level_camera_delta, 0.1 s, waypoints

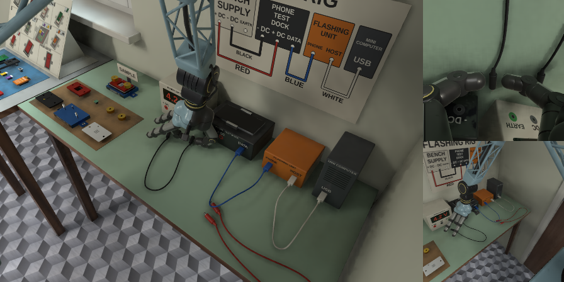R -46 666 690, -9 98 18, -96 -14 24, 22, tips 0 -24 158, 30 124 157, 0 21 160, -30 123 158. Camera 676, 2 69 72, 100 -3 0

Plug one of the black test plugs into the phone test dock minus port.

R500505500500500500501t500500500i500500499m500500500r500501499
